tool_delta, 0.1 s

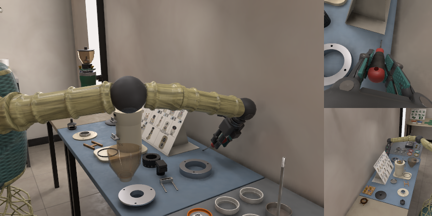R 252 496 1217, -29 80 53, 88 0 48, 32. Base. Camera 594, 0 27 96, 100 1 0

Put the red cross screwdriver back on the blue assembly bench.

R475500512500478500495
